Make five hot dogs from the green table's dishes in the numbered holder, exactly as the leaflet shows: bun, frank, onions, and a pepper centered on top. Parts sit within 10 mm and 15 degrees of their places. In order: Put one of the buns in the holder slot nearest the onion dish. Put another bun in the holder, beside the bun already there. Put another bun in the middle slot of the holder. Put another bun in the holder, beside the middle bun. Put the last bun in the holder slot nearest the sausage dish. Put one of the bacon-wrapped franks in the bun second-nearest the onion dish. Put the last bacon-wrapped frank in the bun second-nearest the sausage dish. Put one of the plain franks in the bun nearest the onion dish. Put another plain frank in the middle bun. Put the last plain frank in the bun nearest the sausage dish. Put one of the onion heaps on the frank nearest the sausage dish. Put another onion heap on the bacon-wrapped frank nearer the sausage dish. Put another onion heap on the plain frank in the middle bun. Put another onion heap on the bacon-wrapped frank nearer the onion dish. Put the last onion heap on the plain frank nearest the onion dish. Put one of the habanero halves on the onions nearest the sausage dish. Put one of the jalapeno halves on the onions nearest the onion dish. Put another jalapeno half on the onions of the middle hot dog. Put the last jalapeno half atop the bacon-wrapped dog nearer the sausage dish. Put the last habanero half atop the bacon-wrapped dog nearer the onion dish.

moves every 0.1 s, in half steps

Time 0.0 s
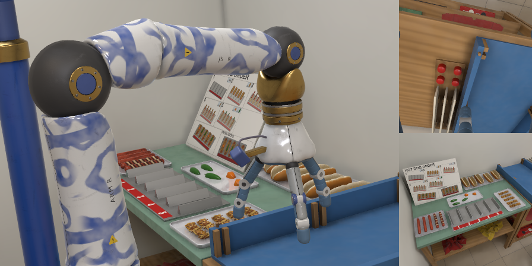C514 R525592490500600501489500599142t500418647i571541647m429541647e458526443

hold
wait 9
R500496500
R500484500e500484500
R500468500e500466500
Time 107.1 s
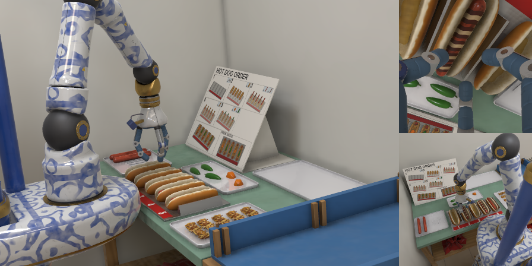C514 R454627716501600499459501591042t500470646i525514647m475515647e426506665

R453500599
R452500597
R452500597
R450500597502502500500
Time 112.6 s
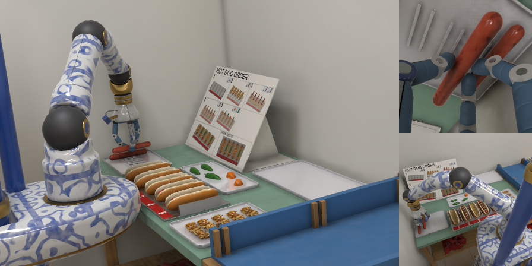C514 R428634780500600501462500592017t500479646i510510643m490510643e420536707

R517460457
R529474436498498500500
R537486420
R539494411498498502500
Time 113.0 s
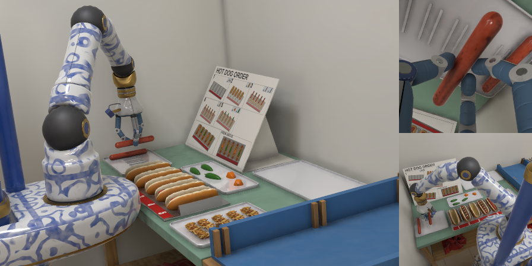C514 R433629767501600501461500592017t500479646i510510643m490510643e423525697

R540496407
R542498406498498500500
R540498407
R540496407
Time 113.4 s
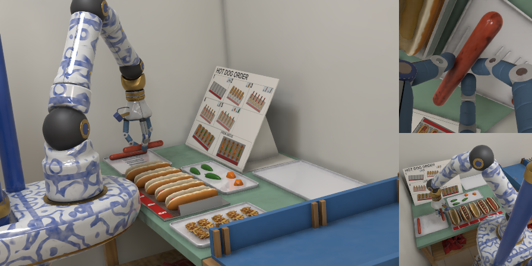C514 R441628750500600501460499591017t500479646i510510643m490510643e426515685

R542496406498498500500
R542498406
R541498409498498500500
R540498407
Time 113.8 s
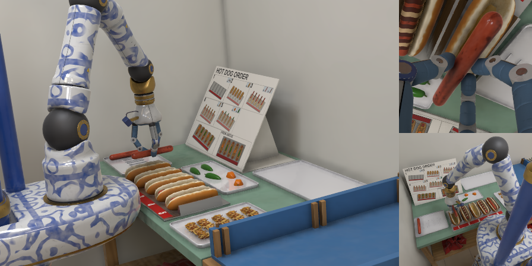C514 R451628727500600501458499591017t500479646i510510643m490510643e428509672

R542496406498498500500
R541496409
R539498411
R537498418498498500500
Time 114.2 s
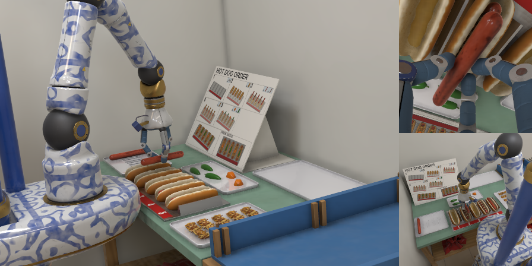C514 R460627707500600501457499591017t500479646i510510643m490510643e428505661

R531498429
R521498450
R514498470
R507500486
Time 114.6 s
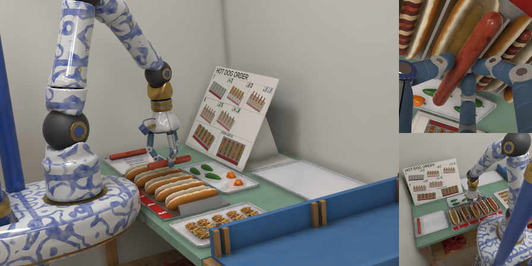C514 R465627696500600501457499590017t500479646i510510643m490510643e428503656

R501500496
hold
hold
R500504500
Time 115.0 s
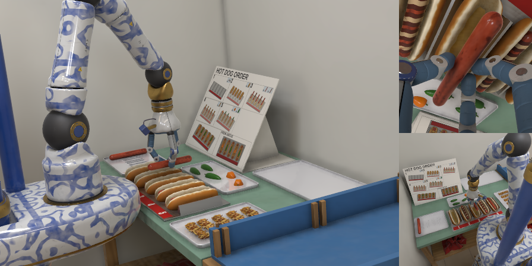C514 R465627695500600500457500590017t500479646i510510643m490510643e428503656

R498512498
R496520499
R496526499e506508519
R498526498
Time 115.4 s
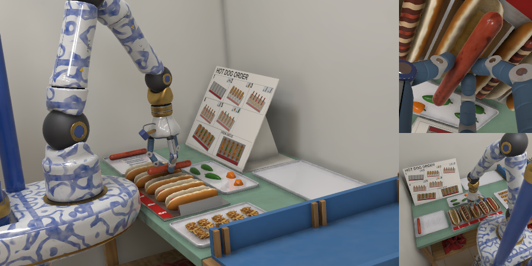C514 R465630695500600500457500590017t500479646i510510643m490510643e430505659

R498522498
R500516498
R500510498t500511495
R500504500t500507497i500496499m500496499
